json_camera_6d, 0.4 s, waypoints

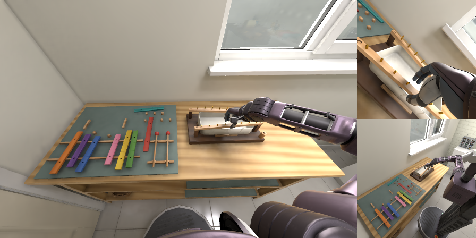R 246 20 575, 2 68 74, -12 -73 67, 34, tips 12 16 104, 20 62 105, 5 62 105, -8 34 55, -18 33 49. Base. Head -13 47. Camera 551, 0 -68 -73
{"arm": {"position": [0.246, 0.020, 0.575], "rotation": [-0.992, 0.105, -0.064, -0.121, -0.730, 0.673], "gripper": 0.034, "thumb": [0.012, 0.016, 0.104], "index": [0.020, 0.062, 0.105], "middle": [0.005, 0.062, 0.105], "ring": [-0.008, 0.034, 0.055], "little": [-0.018, 0.033, 0.049]}, "base": [0.000, 0.000, 0.000], "head": [-0.226, 0.824]}

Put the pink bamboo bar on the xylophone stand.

{"arm": {"position": [0.092, 0.024, 0.547], "rotation": [-0.868, 0.374, -0.327, -0.496, -0.636, 0.592], "gripper": 0.034, "thumb": [0.012, 0.016, 0.104], "index": [0.019, 0.063, 0.105], "middle": [0.005, 0.063, 0.105], "ring": [-0.008, 0.034, 0.055], "little": [-0.018, 0.033, 0.049]}, "base": [0.000, 0.000, 0.000], "head": [-0.225, 0.824]}
